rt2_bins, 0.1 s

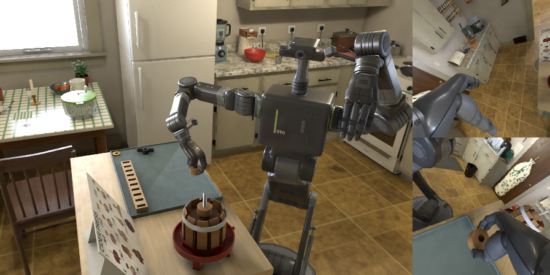R 247 -360 135, 1 -1 -100, 26 97 -1, 42, tips 15 16 124, 24 73 126, 6 73 125, -10 42 56, -22 41 51. L 529 214 590, 0 0 -100, -100 0 0, 96, tips 15 12 123, 21 -106 124, 4 -106 125, -13 -107 122, -28 -104 102. Base. Camera 1484 210 999, -82 -35 -46, -40 91 3

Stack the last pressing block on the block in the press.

0 143 137 137 128 129 124 182 128 128 128 128 128 128 128 128 128 127 129 128 128 128 128 128 128 128 128 128 128 0 128 128 128 128 128 128 128 128 128 128 128 128 128 128 128 128 128 128
